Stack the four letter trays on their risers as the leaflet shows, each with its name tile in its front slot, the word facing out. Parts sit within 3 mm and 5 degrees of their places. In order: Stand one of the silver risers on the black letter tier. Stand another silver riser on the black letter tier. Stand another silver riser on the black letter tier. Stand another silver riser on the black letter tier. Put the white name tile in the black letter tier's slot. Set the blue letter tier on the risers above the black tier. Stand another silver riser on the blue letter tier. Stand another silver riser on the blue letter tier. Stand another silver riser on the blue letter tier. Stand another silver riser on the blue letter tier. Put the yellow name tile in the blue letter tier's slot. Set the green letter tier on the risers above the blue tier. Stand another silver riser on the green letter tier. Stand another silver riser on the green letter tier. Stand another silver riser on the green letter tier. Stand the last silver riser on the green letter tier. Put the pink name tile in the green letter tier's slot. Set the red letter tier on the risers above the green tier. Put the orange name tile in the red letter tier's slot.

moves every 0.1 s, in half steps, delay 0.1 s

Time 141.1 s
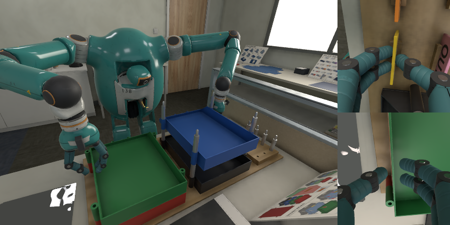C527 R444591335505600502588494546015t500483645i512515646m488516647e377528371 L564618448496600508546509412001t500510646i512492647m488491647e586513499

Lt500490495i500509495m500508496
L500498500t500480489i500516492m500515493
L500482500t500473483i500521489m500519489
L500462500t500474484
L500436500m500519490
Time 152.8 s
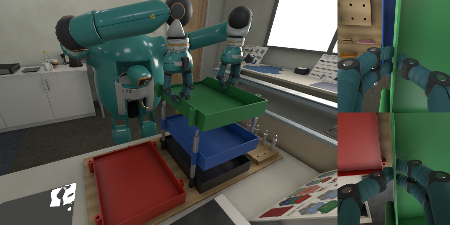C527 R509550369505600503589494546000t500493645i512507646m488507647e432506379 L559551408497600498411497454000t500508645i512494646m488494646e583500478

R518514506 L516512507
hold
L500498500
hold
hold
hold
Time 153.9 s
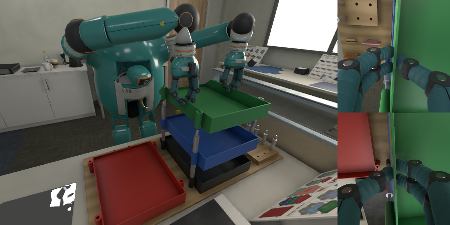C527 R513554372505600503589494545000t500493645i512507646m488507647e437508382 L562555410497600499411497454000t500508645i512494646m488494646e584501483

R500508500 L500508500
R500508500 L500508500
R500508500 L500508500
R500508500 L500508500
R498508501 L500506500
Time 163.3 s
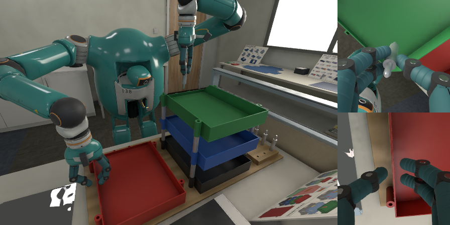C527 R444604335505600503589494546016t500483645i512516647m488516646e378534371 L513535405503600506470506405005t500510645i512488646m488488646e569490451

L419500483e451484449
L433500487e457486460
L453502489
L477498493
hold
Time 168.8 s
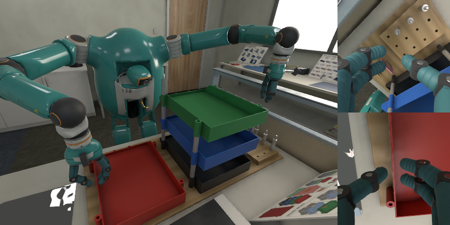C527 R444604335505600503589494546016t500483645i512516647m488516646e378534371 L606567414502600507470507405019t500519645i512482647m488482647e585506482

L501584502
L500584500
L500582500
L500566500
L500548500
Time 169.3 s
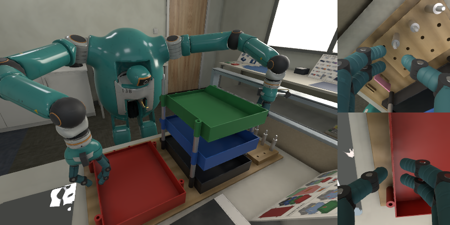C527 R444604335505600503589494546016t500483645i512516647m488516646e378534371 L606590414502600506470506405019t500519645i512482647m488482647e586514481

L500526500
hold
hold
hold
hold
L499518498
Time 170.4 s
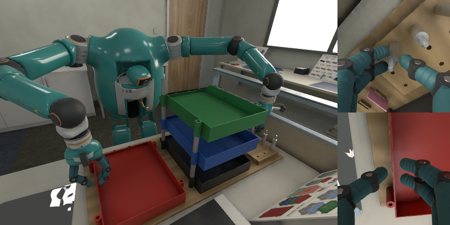C527 R444604335505600503589494546016t500483645i512516647m488516646e378534371 L606606414502600506470506405012t500515645i512487647m488486647e586520478

Lt500498501i500506500m500505500
L500500500t500499499i500502499m500502499
Lt500494497i500505497m500504498
L500498500t500490495i500507496m500506497
L500480500t500489495i500508496m500507497
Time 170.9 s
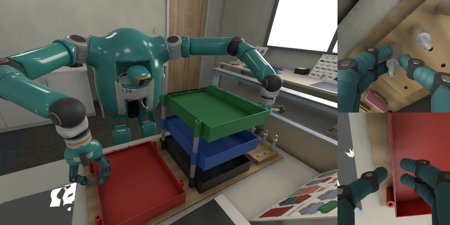C527 R444604335505600503589494546016t500483645i512516647m488516646e378534371 L606607414502600506470506405007t500514645i512491647m488489647e586520478

L500460500m500507497
L499438498t500490496i500507497
L500420500
L500396500e495454517
L500380500
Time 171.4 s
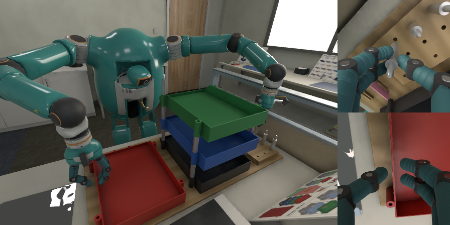C527 R444604335505600503589494546016t500483645i512516647m488516646e378534371 L606593414502600506470506405005t500513645i512491646m488490646e586515480

L500372500
L499374498
L491376492
L480380485
L466394474
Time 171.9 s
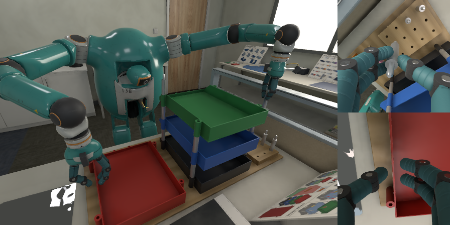C527 R444604335505600503589494546016t500483645i512516647m488516646e378534371 L605559413502600505470506405005t500513645i512491646m488490646e584505482

L451410462500500500500
L438432452
L430450446e482476445
L428470443
L426482444
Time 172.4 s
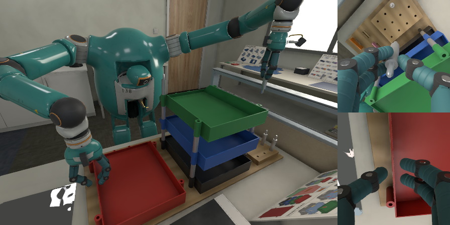C527 R444604335505600503589494546016t500483645i512516647m488516646e378534371 L591537402502600506470506405005t500513645i512491646m488490646e581498471

L426494444
L429498444
L429500444
L428498445
L429498447498500501500
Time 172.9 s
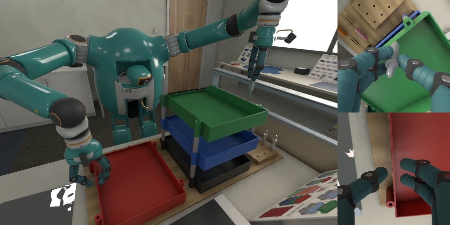C527 R444604335505600503589494546016t500483645i512516647m488516646e378534371 L570534387502600506470506405005t500513645i512491646m488490646e574497456

L430500446e461482449
L430500446e456478448
L428498445e453486448
R500500500 L430500446
L429500444
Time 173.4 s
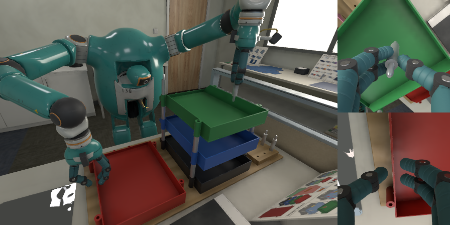C527 R444604335505600503589494546016t500483645i512516647m488516646e378534371 L551534373501600506470506405005t500513645i512491646m488490646e563493441

L430500446
L430498446
L430498446
L432500447
L444498456
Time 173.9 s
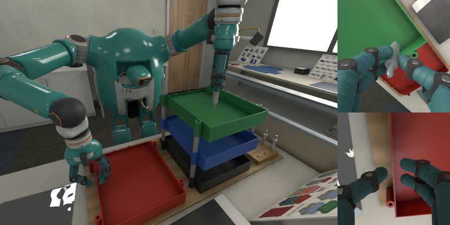C527 R444604335505600503589494546016t500483645i512516647m488516646e378534371 L531534358501600506470506405005t500513645i512491646m488490646e545494425

L459498469
L479500484
L493500495
hold
L501500502499500498500
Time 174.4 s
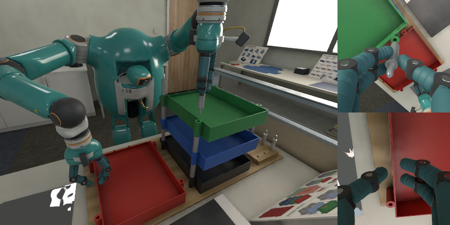C527 R444604335505600503589494546016t500483645i512516647m488516646e378534371 L521534350501600506470506405005t500513645i512491646m488490646e531494419

hold
L500500500
L500502500
L500512500504500502500
L498524501505500503500
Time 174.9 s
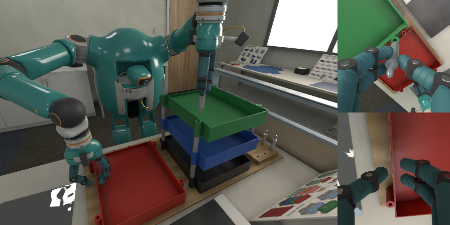C527 R444604335505600503589494546016t500483645i512516647m488516646e378534371 L521534351502600505470506405005t500513645i512491646m488490646e532494419

L497522500
L500512500
L500510500
L500516500
L500520500
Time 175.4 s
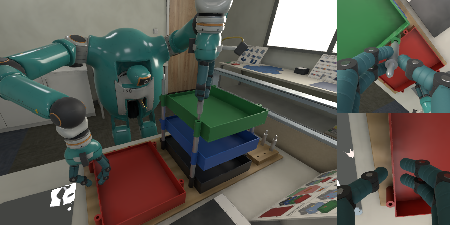C527 R444604335505600503589494546016t500483645i512516647m488516646e378534371 L521539351500600508470508405005t500513645i512491646m488490646e532497418

L500524500
L500524500i500506498m500508497
L500520500
L500512500
hold
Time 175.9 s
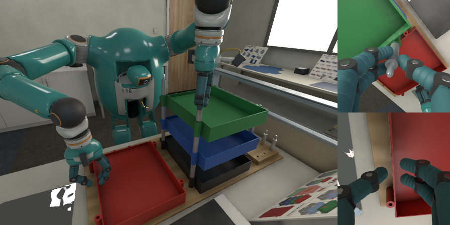C527 R444604335505600503589494546016t500483645i512516647m488516646e378534371 L521545351500600508470507405005t500512645i512491647m488490646e535499419

hold
L500500500t500493497i500505498m500506497
L500498500t500498499i500502499m500502499
Lt500501500i500499500m500499500
Lt500502500i500498500m500498500
L500498500t500503500i500497500m500497500
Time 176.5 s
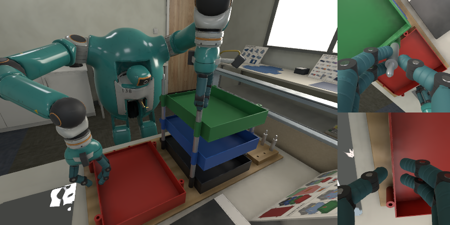C527 R444604335505600503589494546016t500483645i512516647m488516646e378534371 L521545351500600508470508405007t500514645i512490647m488489646e535500419

Lt500504500i500495500m500496500
L500498500t500505500i500492500m500494500
L500494500t500503500i500494500
L500476500m500497500
L500454500t500500501
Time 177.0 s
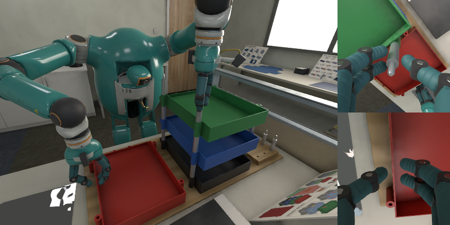C527 R444604335505600503589494546016t500483645i512516647m488516646e378534371 L521544351500600508470508405019t500519645i512483647m488483646e535499419

L507426505
L523414515499500498500
L559442537
L597482556
L615500566501500502500e607488565
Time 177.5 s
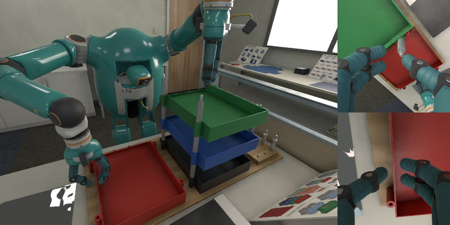C527 R444604335505600503589494546016t500483645i512516647m488516646e378534371 L527528355501600507470507405020t500519646i512482647m488482646e535491422

L614502567e592488569
L609500568e581492571
L611502570
L612502569
L614502567
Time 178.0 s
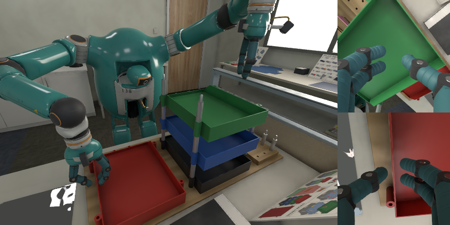C527 R444604335505600503589494546016t500483645i512516647m488516646e378534371 L558527373501600507470507405020t500519646i512482647m488482646e561489441

L610504566
L608508564
L604518562
L600532560500500497500
L588552552
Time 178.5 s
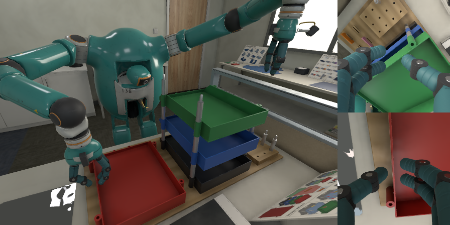C527 R444604335505600503589494546016t500483645i512516647m488516646e378534371 L589530390500600507470507405020t500519646i512482647m488482646e573492457

L576568546
L557578536
L544586526e517524527
L529592517
L519592511
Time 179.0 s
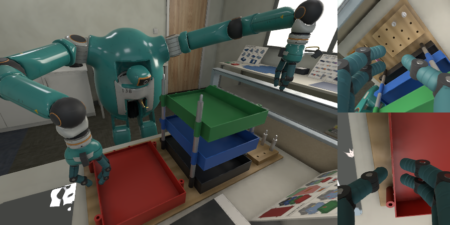C527 R444604335505600503589494546016t500483645i512516647m488516646e378534371 L608549402501600507470507405020t500519646i512482647m488482646e580500467

L511594507
L504592502497500500500
L500590500
L500588500
L500588500
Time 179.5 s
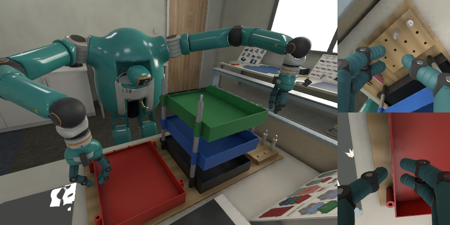C527 R444604335505600503589494546016t500483645i512516647m488516646e378534371 L611575403501600506470506405020t500519646i512482647m488482646e583509469

L500586500
L500572500
L500554500
L500528500
hold
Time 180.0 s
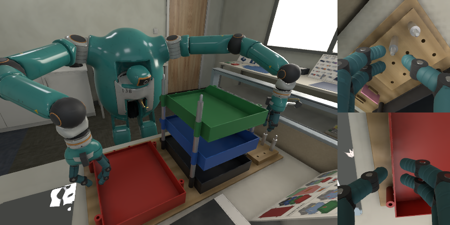C527 R444604335505600503589494546016t500483645i512516647m488516646e378534371 L611595403501600506470506405020t500519646i512482647m488482646e583517467

hold
L500510503
L500524503
L498534501
L498538501499502498500t500495500i500505500m500504500
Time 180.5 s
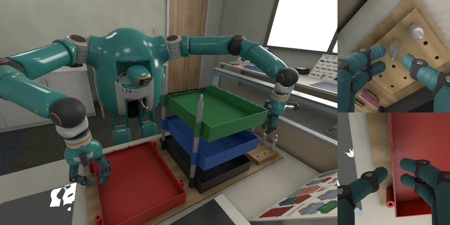C527 R444604335505600503589494546016t500483645i512516647m488516646e378534371 L611599404501600506470506405020t500519646i512482647m488482646e584519467

L498534501t500494500m500505500
L500526500t500494500i500505500
L500514500t500494500i500505500m500505500
L500506500t500494500i500505500m500505500
Lt500499500i500501500m500501500
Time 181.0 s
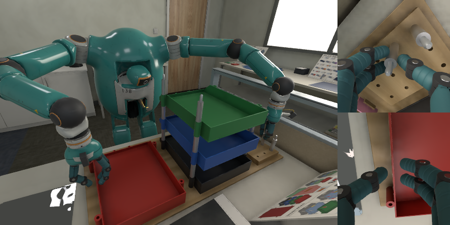C527 R444604335505600503589494546016t500483645i512516647m488516646e378534371 L611607404502600505469506405009t500513646i512487647m488487647e583522466

Lt500495497i500504498m500503498
Lt500491495i500507496m500505497
L500498500t500488494i500509496m500508496
L500480500t500490495i500508497
L500460500t500490496m500507497
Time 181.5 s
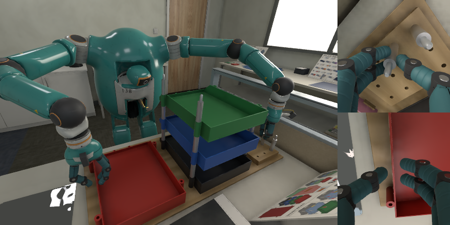C527 R444604335505600503589494546016t500483645i512516647m488516646e378534371 L611607404502600505469506405005t500511645i512489646m488488646e583522466

L500440500
L500422500m500507498
L499398498
L499380498
L498376501
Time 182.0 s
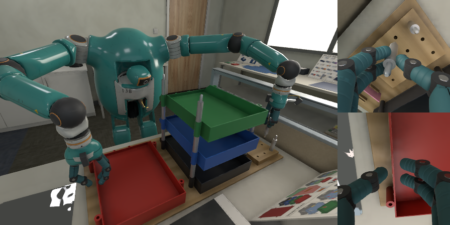C527 R444604335505600503589494546016t500483645i512516647m488516646e378534371 L611588404502600505469505405005t500510645i512488646m488488646e584514470

L498374501
L491376505503498500500e488450502
L479382509e488450507
L463394517e494464521
L446410526e498470532
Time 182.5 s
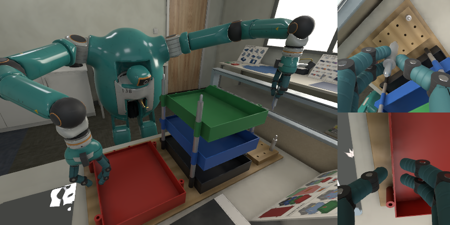C527 R444604335505600503589494546016t500483645i512516647m488516646e378534371 L608554405502600506470506405005t500510645i512488646m488488646e582501472

L433432531
L422450537501500502500
L416468540
L415482538500500503500
L418494538
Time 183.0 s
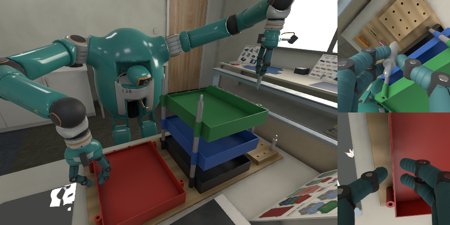C527 R444604335505600503589494546016t500483645i512516647m488516646e378534371 L590536414503600506470506405005t500510645i512488646m488488646e582495484

L419498537
L419502537
L417502537
L417502537
L424502536
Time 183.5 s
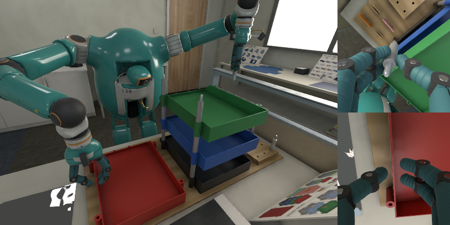C527 R444604335505600503589494546016t500483645i512516647m488516646e378534371 L568535425503600505470506405005t500510645i512488646m488488646e582495493

L437502530
L454500522
L473500511
hold
hold
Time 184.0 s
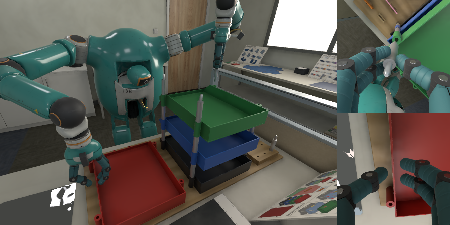C527 R444604335505600503589494546016t500483645i512516647m488516646e378534371 L553535432503600505470506405005t500510645i512488646m488488646e581494496

L500500500501500502500
L502502499
L502512493504500502500
L504522489508500501500
L504520492
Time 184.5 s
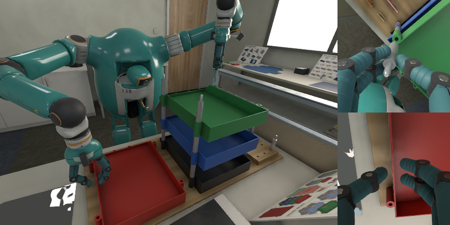C527 R444604335505600503589494546016t500483645i512516647m488516646e378534371 L553536432502600507470507405005t500510645i512488646m488488646e582494495

L500512497
L498510501
L500514500
L500520500e498496504
L500524500
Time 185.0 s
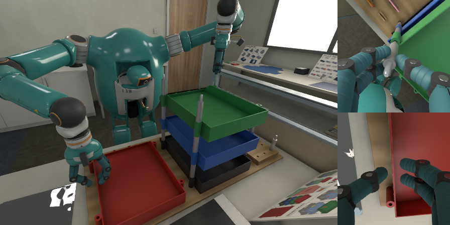C527 R444603335505600503589494546016t500483645i512516647m488516646e378534371 L553540431502600510470510405005t500510645i512488646m488488646e582495493

L500522500t500491496m500508497
L500520500
L500510500
hold
hold
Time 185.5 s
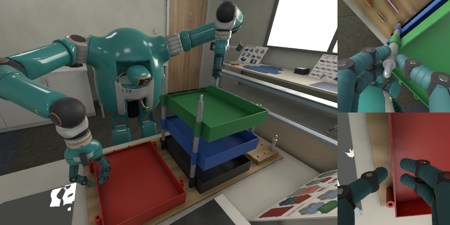C527 R444604335505600503589494546016t500483645i512516647m488516646e378534371 L553545431502600509470510405004t500510645i512488646m488488646e582495494

Lt500496498i500504498m500504498
L501502502t500501500i500501500m500501500
Lt500501500i500498500m500498500
Lt500502500i500497500m500497500
Lt500503500i500496500m500496500
L500500500t500506500i500494500m500494500
L500496500t500506500m500494500
L500492500i500498500m500498500
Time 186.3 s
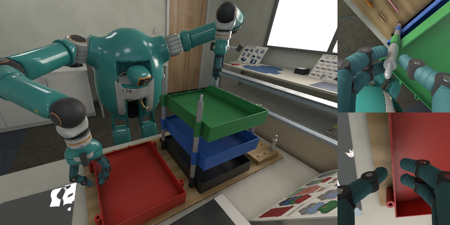C527 R444604335505600503589494546016t500483645i512516647m488516646e378534371 L553545431502600510470510405016t500516645i512483646m488483646e582495494

L500476500
L502456499
L508428494
L523416484
L561444464
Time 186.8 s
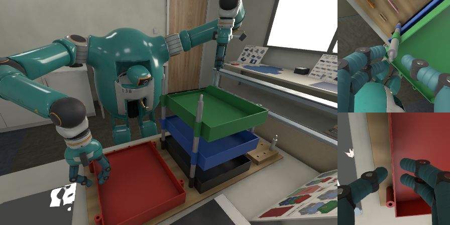C527 R444603335505600503589494546016t500483645i512516647m488516646e378534371 L555533430502600509470509405020t500519645i512482646m488482646e581493492

L597482445499500498500
L613500437
L616504434499500498500e497500451
L612506435
L612508435
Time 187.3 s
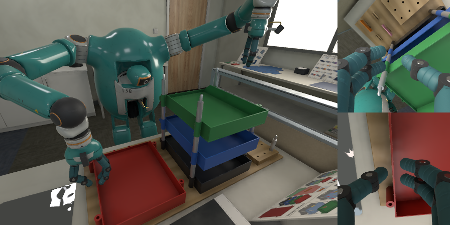C527 R444603335505600503589494546016t500483645i512516647m488516646e378534371 L581528414501600509470509405020t500519645i512482646m488482646e581493482

L609524437497500497500
L603538443
L591554450
L575570460
L559584468498500494500
